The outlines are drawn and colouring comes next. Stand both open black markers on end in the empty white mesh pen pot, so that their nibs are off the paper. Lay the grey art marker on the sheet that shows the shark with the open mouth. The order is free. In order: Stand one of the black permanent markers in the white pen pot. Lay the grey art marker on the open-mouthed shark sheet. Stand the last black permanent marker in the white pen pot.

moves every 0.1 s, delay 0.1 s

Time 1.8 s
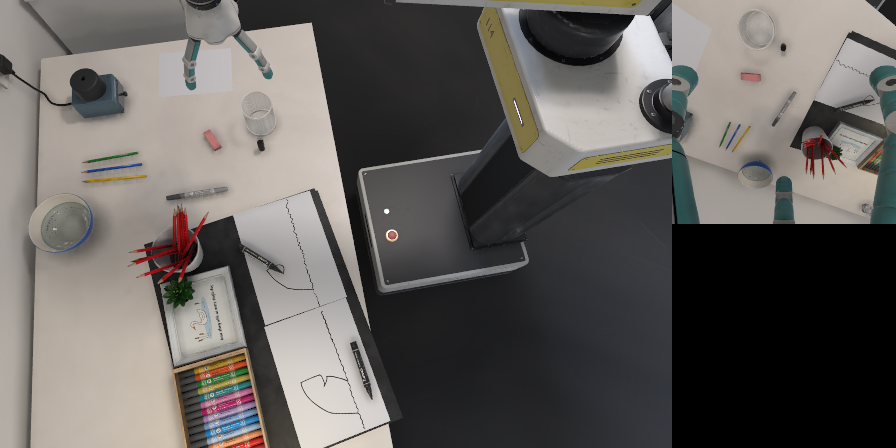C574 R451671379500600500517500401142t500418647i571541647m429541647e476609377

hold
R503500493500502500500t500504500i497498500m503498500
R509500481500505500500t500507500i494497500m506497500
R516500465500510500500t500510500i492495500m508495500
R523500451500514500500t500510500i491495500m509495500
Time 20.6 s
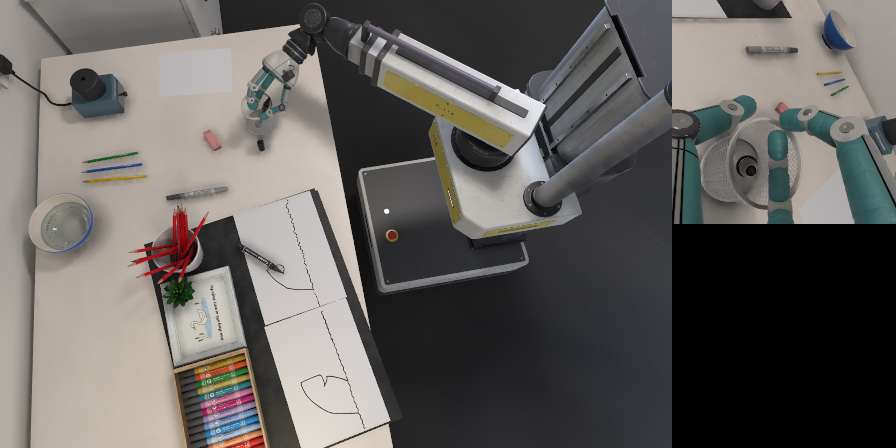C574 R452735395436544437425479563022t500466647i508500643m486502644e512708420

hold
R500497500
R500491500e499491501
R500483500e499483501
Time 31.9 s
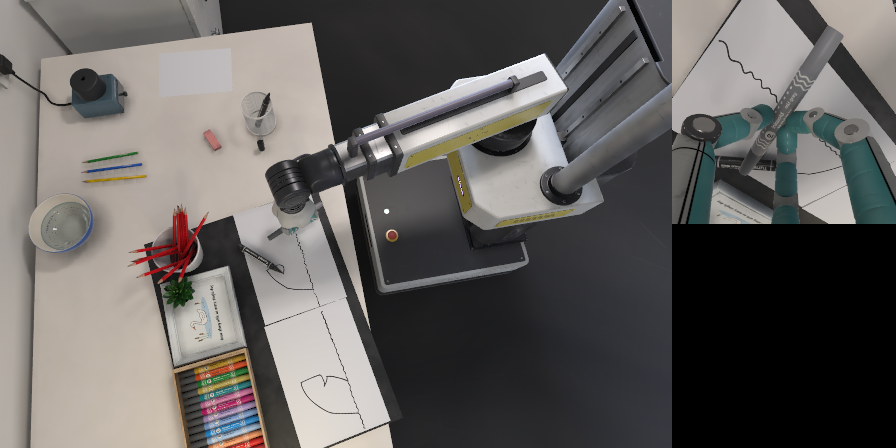C574 R482749321499600501559501419008t500481646i508506644m496506644e505687331

R535500445499479499500
R528500441499480500500
R523500439500481500500
R516500437500482499500
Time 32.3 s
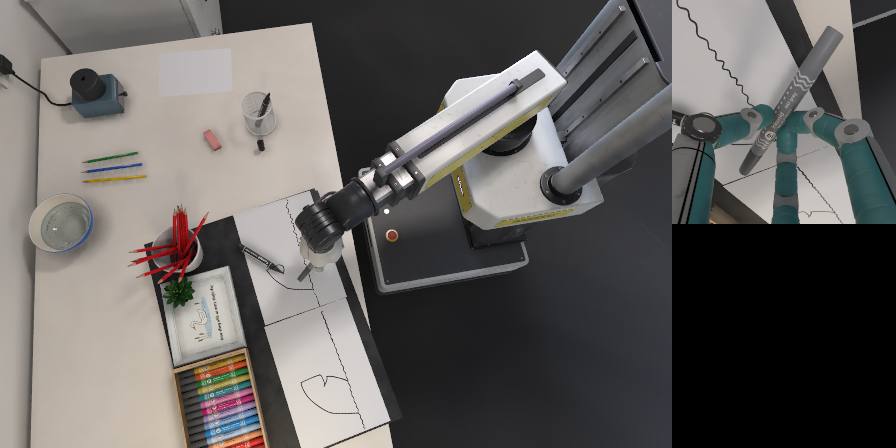C574 R496749299500600500579501439008t500481646i508506644m496506644e516687314

R512500435499483499500
R507500433499484499500
R504500433499485500500
R500500434499487500500
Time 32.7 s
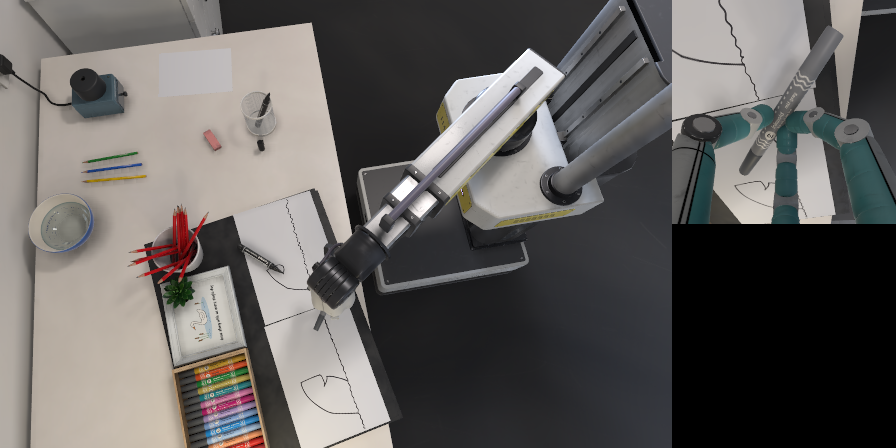C574 R501749273500600501592500460008t500481646i508506644m496506644e519687291

R497500436499488500500
R495500442499490499500
R494500450500492500500
R495500462500495500500
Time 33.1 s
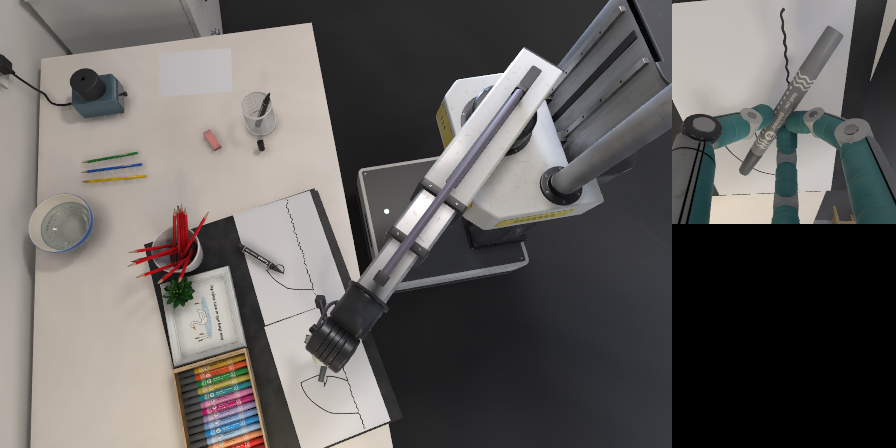C574 R500749248500600500597500476008t500481646i508506644m496506644e516687267

R495500472499497500500
R497500485
R499500494499499500500
hold
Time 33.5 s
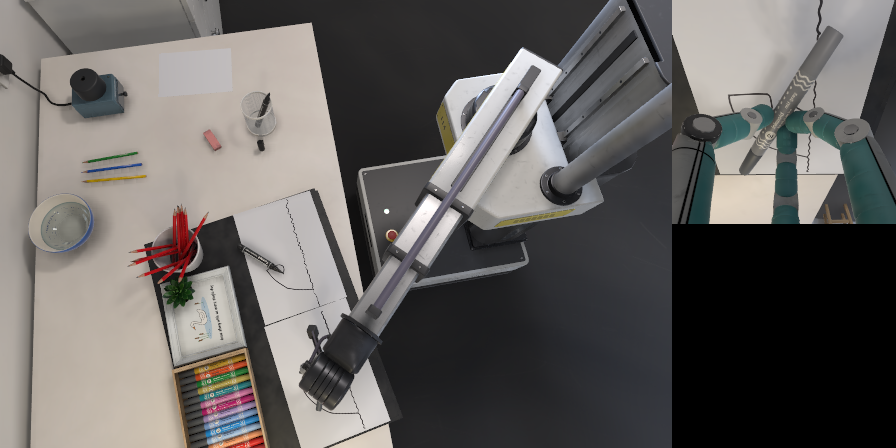C574 R498749236500600500598500481008t500481646i508506644m496506644e513687256

hold
hold
hold
R500503501
R500509501e500510500
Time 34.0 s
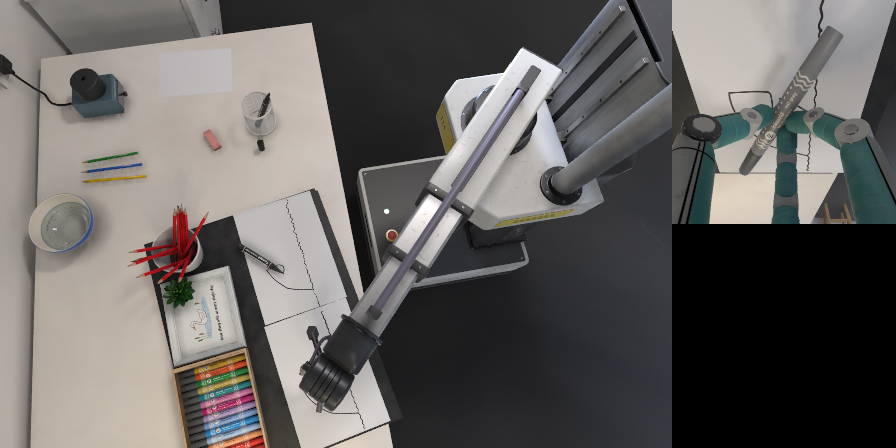C574 R498749235500600500598500482008t500481646i508506644m496506644e513687256

R500518500e500517499
R500525500e500523499
R500527500e500525499
R500525500e500524499
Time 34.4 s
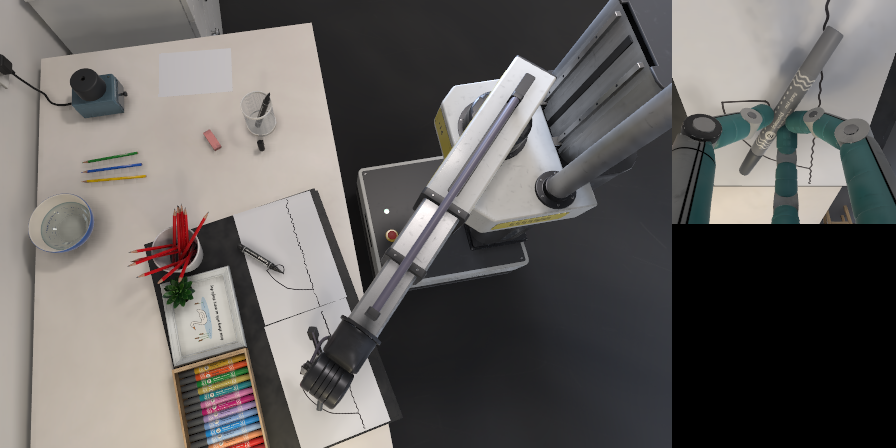C574 R498756236500600500598500482008t500481646i508506644m496506644e513693256

R500518500e500518499
hold
hold
hold
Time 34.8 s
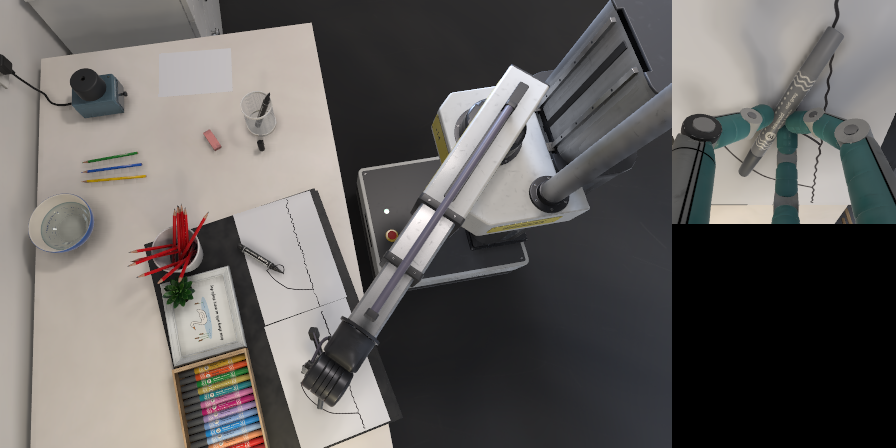C574 R498762236500600500598500482008t500482646i508506644m496506644e513700256

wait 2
Rt500508497i496496497m504494496
Rt500499499i506502501m492501500
Rt500492500i515507502m482507502
Rt500490501i517508503m480508503
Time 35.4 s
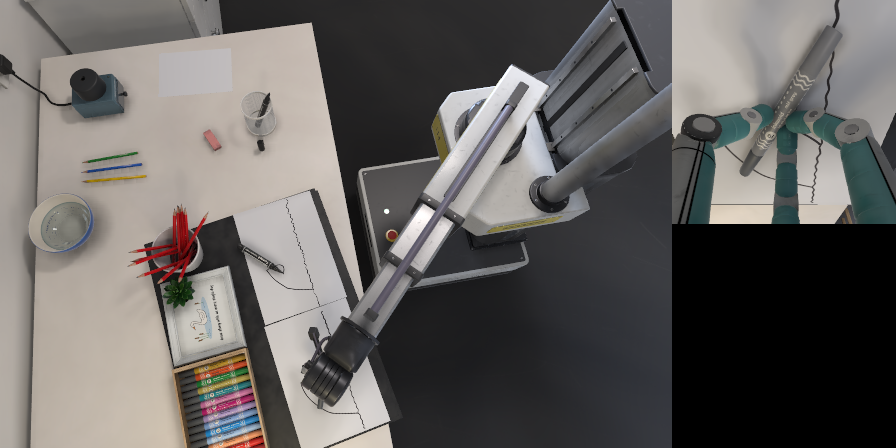C574 R498762236500600500598500482009t500481646i509506644m495506644e513700256

Rt500491501i513507502m484508502
R500500500t500496500i506503501m493504501
hold
hold
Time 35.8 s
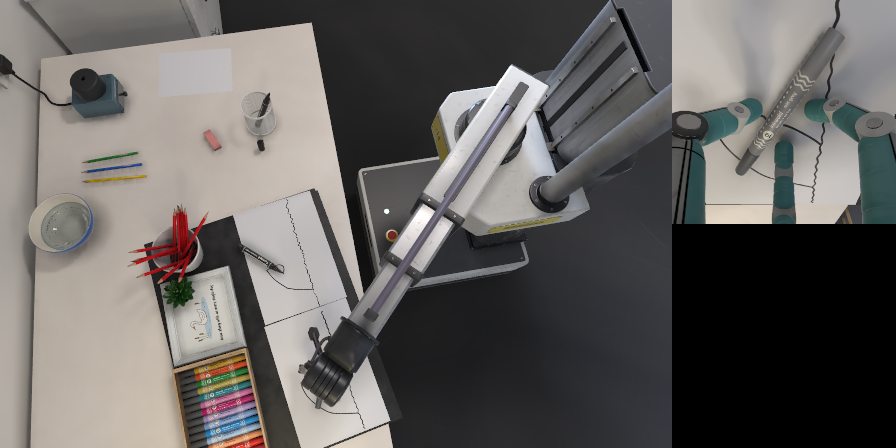C574 R498762236500600500598500482042t500471647i525514646m475514647e513700256

hold
R500499500
R500494500e500494499
R500485500e500485499
R500476500e500478499
R500471500e500475499
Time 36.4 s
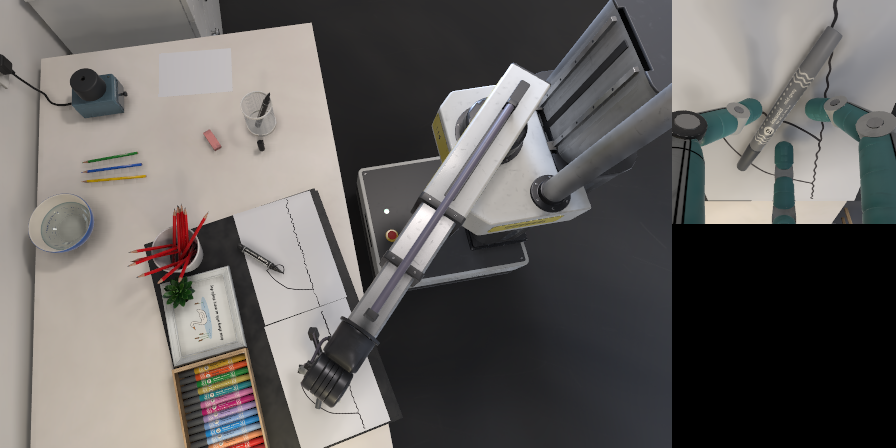C574 R498759235500600500598500482042t500471646i525514647m475515647e513698256

R500471500e500475499
R500473500e500476499
R500479500e500480499
hold
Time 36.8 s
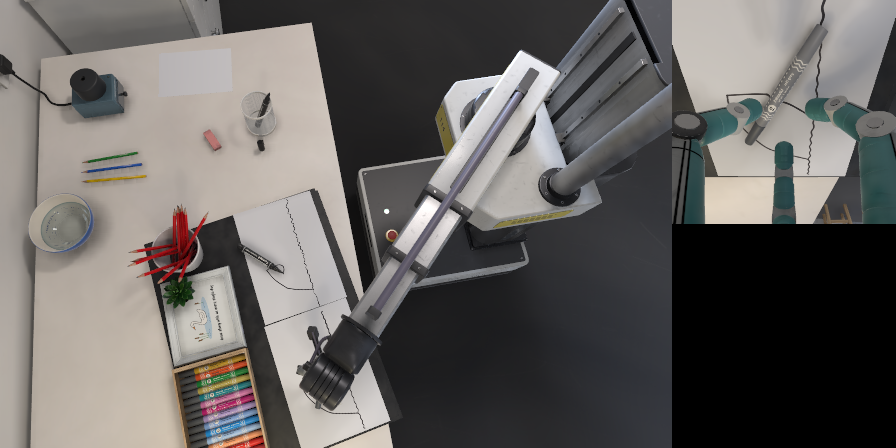C574 R498748235500600500598500482042t500471646i525514647m475515647e513685256

hold
hold
hold
hold
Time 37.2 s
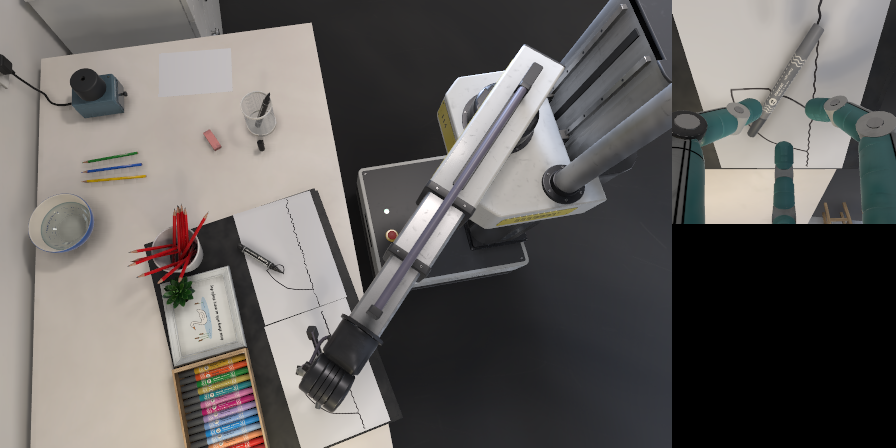C574 R498746235500600500598500482042t500471646i525514647m475515647e513685256

R495500508500506500500t500498500i502502500m498501500
R490500516500514500500t500496500i503502500m497502500
R485500527500523500500i503502500
R481500532500528500500
